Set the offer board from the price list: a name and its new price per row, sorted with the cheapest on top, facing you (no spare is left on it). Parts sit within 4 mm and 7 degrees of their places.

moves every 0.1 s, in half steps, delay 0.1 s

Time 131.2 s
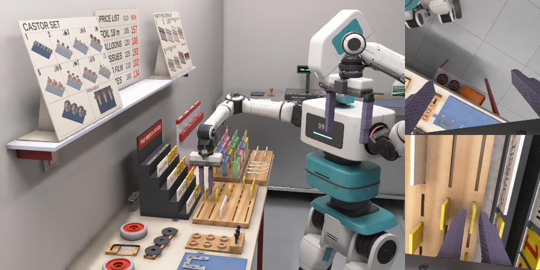C516 R500688692500600500402500520018e533606758 L603591572500600500546500411128e668559560

hold
hold
hold
hold
R498476501
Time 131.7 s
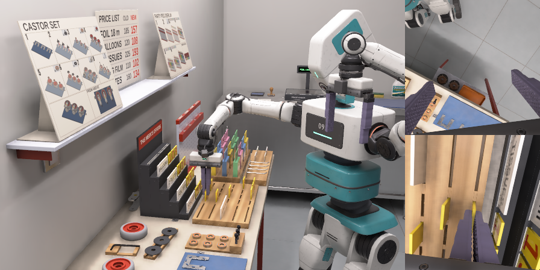C516 R500688692500600500402500520004e533606758 L603591572500600500546500411128e668559560

R498450501
R494424500501500502500
R491408504
R484400515503500503500
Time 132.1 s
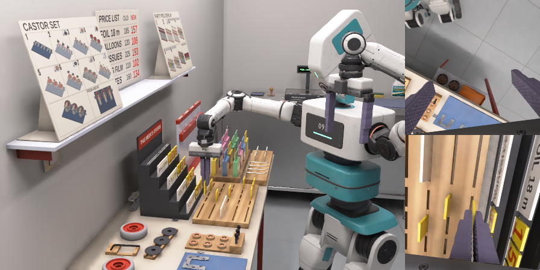C516 R499672693499600500402499520004e534601759 L603591572500600500546500411128e668559560

R474402529504500505500e508466504
R469410544504500505500e513468512
R465420556504500505500e515474516
R464426565505500507500
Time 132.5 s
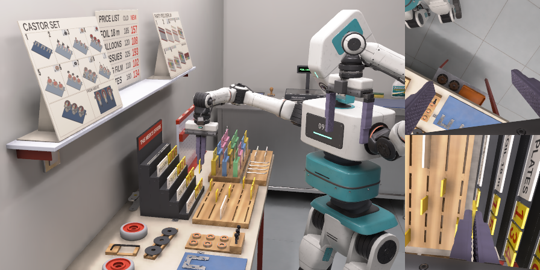C516 R492652702495600502402495520004e537594762 L603591572500600500546500411128e668559560

R462430570507500506500
R458432569507500506500
R452436565505500507500
R436450558505500507500
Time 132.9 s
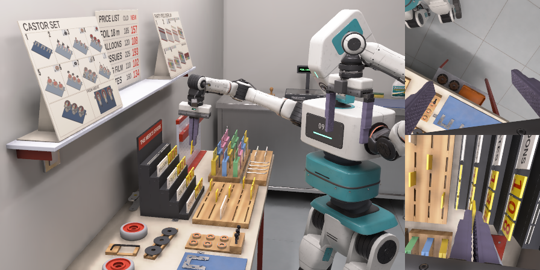C516 R483637717491599505403490520004e540591765 L603591572500600500546500411128e668559560

R420468549505500507500
R411486536504500505500
R409500526
R426510519
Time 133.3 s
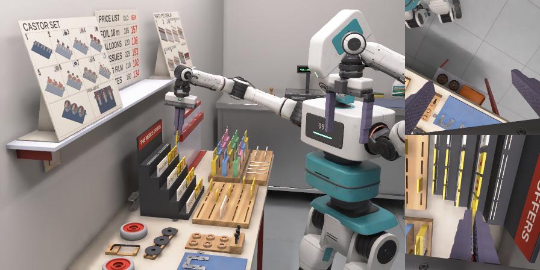C516 R465632726489599507403488520004e535589755 L603591572500600500546500411128e668559560

R450514515
R473510508
hold
R499500498501500502500
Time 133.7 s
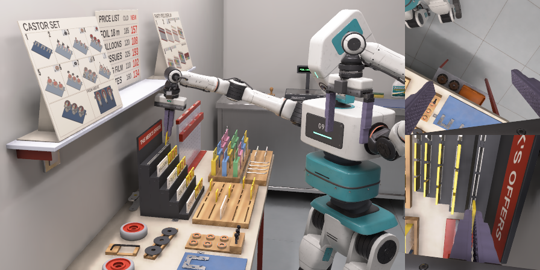C516 R458634728488599508403486520004e533589750 L603591572500600500546500411128e668559560

hold
hold
R500508500
R500516500
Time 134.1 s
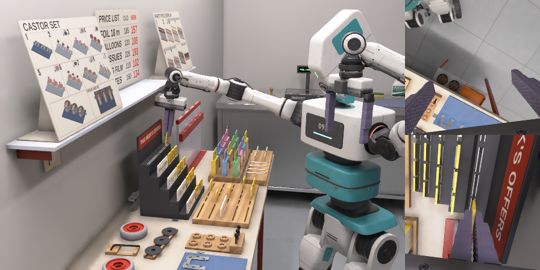C516 R458635728487599508403486520004e533589751 L603591572500600500546500411128e668559560

R504514494
R509506490
R506504493497500499500
R503504497493498498500
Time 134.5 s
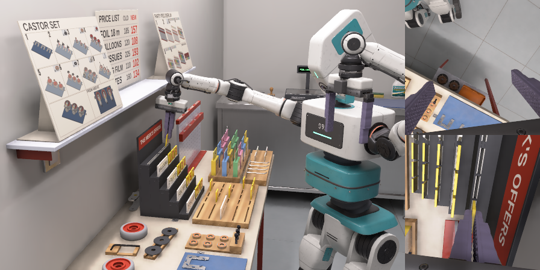C516 R458637727486599508403485520004e533590752 L603591572500600500546500411128e668559560

R500506500491498499500
R499508503491500499500
R499506503
hold
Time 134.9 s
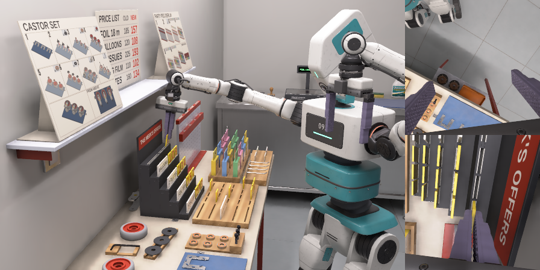C516 R458638728486599503403486520004e534591754 L603591572500600500546500411128e668559560

hold
hold
R500502500500500500522
hold
hold
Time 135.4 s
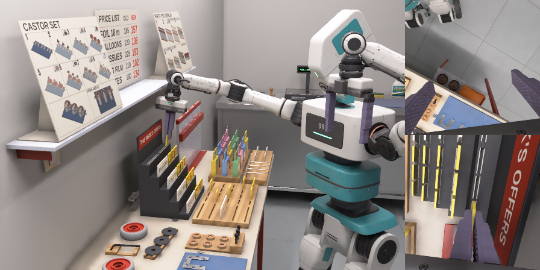C516 R458638728486599503403486520024e534591754 L603591572500600500546500411128e668559560

hold
hold
hold
R498488501
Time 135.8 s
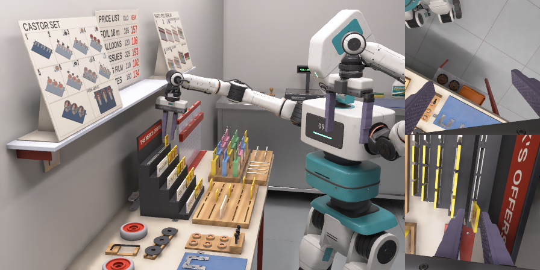C516 R458638728486599503403486520026e534591754 L603591572500600500546500411128e668559560

R498478501
R497478499
R498482501
R498488501
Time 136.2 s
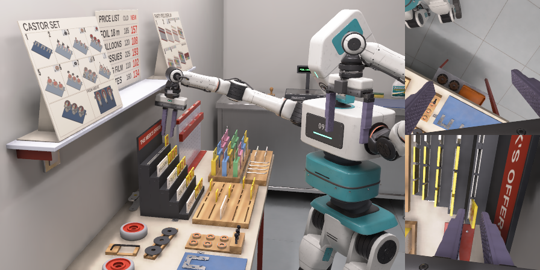C516 R458634728486599503403486520026e534589752 L603591572500600500546500411128e668559560

R502494499
R519496495
R540496493e519496540
R560504490
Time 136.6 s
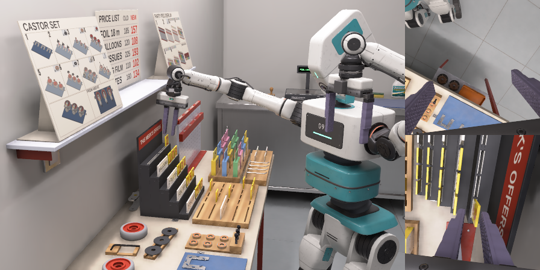C516 R462632727486599503403485520026e536589756 L603591572500600500546500411128e668559560

R575516485499500496500
R575540485
R570560487499500492500
R566572488498500490500
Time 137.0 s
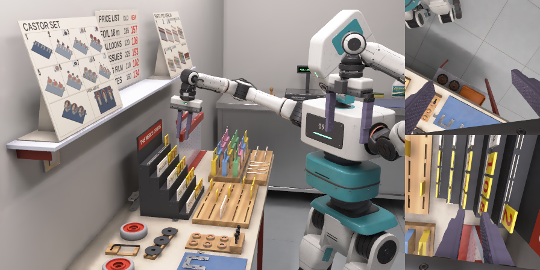C516 R478640724488599503403488520026e541594768 L603591572500600500546500411128e668559560

R562576489496500491500
R560578490496500491500
R558578489496500491500
R556580490498500490500
